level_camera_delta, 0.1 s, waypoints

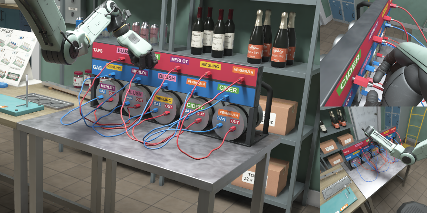R -44 325 1823, 15 88 45, 83 14 -54, 8, tips 22 37 129, 24 75 131, 8 53 89, -13 49 79. Base. Camera 558, 2 25 97, 100 -7 0

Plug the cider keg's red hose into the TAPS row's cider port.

R500500500500500500495t500501499i500494500m500500500r500500500 B500500500
